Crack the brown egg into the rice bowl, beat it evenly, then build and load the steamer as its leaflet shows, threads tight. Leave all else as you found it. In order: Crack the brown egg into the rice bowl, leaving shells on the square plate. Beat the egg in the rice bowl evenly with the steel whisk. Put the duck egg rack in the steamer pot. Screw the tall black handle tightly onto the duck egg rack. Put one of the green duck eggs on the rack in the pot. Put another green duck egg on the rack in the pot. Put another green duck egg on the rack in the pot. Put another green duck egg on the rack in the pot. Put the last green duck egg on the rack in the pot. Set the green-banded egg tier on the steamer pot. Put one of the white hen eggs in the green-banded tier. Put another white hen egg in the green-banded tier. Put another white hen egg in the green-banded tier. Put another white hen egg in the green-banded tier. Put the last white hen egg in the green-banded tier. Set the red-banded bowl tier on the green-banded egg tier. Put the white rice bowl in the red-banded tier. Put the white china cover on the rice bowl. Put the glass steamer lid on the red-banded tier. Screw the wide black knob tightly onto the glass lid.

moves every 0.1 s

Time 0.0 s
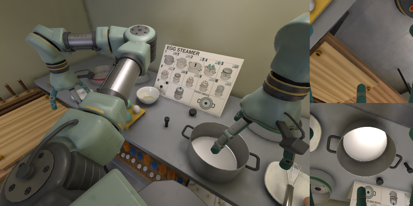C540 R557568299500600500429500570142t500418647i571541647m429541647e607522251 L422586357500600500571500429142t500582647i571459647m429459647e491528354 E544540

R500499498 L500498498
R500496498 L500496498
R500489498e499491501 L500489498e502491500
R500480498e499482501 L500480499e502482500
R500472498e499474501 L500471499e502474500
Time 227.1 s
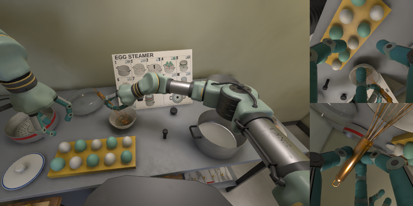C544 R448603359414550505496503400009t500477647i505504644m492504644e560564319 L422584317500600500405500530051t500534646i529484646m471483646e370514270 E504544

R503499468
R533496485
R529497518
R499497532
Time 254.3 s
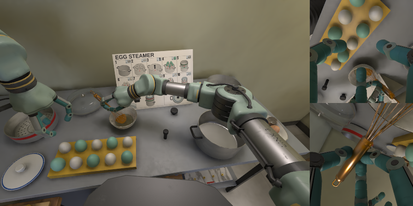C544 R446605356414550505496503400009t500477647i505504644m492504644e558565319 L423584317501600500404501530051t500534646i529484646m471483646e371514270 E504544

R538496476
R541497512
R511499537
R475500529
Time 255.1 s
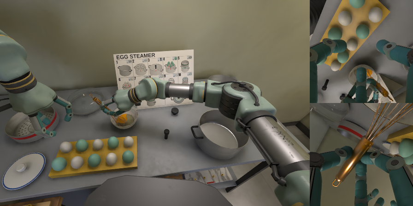C544 R451604353414550505496504400009t500477647i505504644m492504644e563562320 L423584317501600500404501529051t500534646i529484646m471483646e372514270 E504544

R525498528
R488499538
R465500508
R468499470
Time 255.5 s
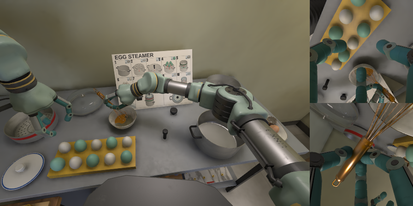C544 R447605360414550505496503400009t500477647i505504644m492504644e558566319 L422584317500600500404500530051t500534646i529484646m471483646e370514270 E504544

R505498461
R541496482
R537497518
R504499540
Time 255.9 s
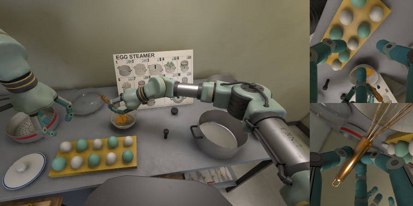C544 R455604357414550506495504400009t500477647i505504644m492504644e568563320 L423584317500600500404500530051t500534646i529484646m471483646e371514271 E504544

R471500523
R461500482
R488498460
R531496470
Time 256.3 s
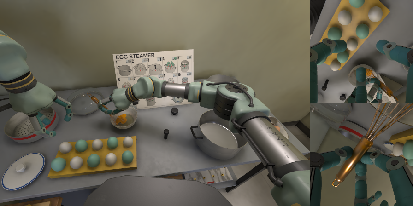C544 R447605353414550505496503400009t500477647i505504644m492504644e559563319 L423584317501600500404501530051t500534646i529484646m471483646e372514270 E504544

R544497505
R518498533
R482500535
R467500502
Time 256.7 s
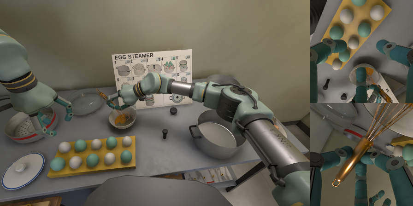C544 R450604362413550505496503400009t500477647i505504644m492504644e560566319 L422584317500600500405500530051t500534646i529484646m471483646e370514270 E504544

R475499471
R497497472
R516496493
R519498506
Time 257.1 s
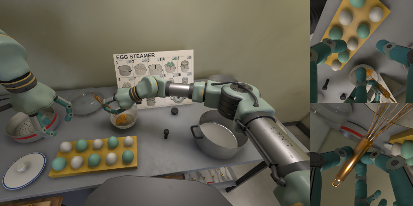C544 R449604356414550506496504400009t500477647i505504644m492504644e562563320 L423584317501600500404501530051t500534646i529484646m471483646e372514271 E504544

R511499505
hold
hold
hold
